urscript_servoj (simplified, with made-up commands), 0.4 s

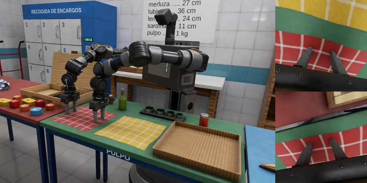R joints 95 7 -127 50 -64 26 23, 667 -196 13, 0 0 -100, -90 -43 0, 49. L joints 100 -8 -125 68 -58 22 105, 573 3 13, 0 0 -100, 90 43 0, 50. Torso joints 665. Base. Camera 1023 941 466, -59 -77 -26, -80 60 4
right: servoj([1.6649, 0.1163, -2.2100, 0.8803, -1.1228, 0.4591, 0.3988])
right: rq_move(141)
left: servoj([1.7396, -0.1482, -2.1892, 1.1941, -1.0165, 0.3819, 1.8401])
left: rq_move(140)
set_torso([0.665])
set_base([0.000, 0.000, 0.0000])

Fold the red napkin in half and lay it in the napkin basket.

right: servoj([1.6559, 0.1108, -2.2150, 0.8665, -1.1174, 0.4612, 0.3954])
right: rq_move(164)
left: servoj([1.7318, -0.1485, -2.1939, 1.1802, -1.0141, 0.3925, 1.8297])
left: rq_move(163)
set_base([0.000, 0.000, -0.0003])
